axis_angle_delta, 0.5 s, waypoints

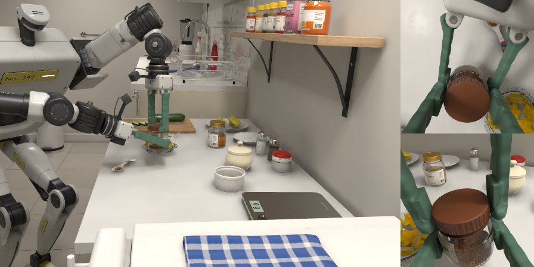R 741 114 842, 37 84 -39, 93 -34 13, 61. L 734 114 890, 9 -10 -99, -95 28 -12, 59. Camera 1510 -702 1188, -57 77 -27, 79 61 4

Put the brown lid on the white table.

right position: -0.1 0.0 0.0; rotation: -0.04 -1.00 0.02 0.3; gripper: 5.2
left position: 0.0 0.0 0.0; rotation: 0.02 0.06 1.00 2.0; gripper: 5.0
